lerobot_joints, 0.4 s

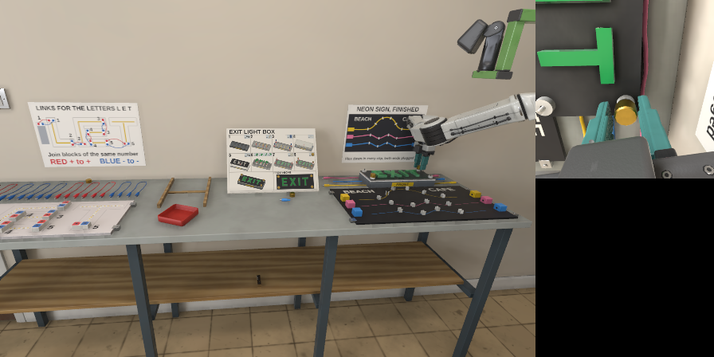R joints -46 61 80 73 -59 -90 -124, 870 41 72, 0 0 -100, 99 16 0, 31. Torso joints 549. Base. Camera -458 991 537, 93 -11 -36, -11 -99 2
{"j1.pos": -45.8, "j2.pos": 60.8, "j3.pos": 80.2, "j4.pos": 73.3, "j5.pos": -59.3, "j6.pos": -90.1, "j7.pos": -124.3, "grip.pos": 33, "t1.pos": 548.7, "forward.pos": 0.0, "left.pos": 0.0, "turn_left.pos": 0.0}

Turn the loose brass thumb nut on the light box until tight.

{"j1.pos": -45.7, "j2.pos": 58.9, "j3.pos": 77.5, "j4.pos": 73.6, "j5.pos": -56.8, "j6.pos": -91.8, "j7.pos": -148.0, "grip.pos": 21, "t1.pos": 549.5, "forward.pos": 0.0, "left.pos": -0.2, "turn_left.pos": 0.0}
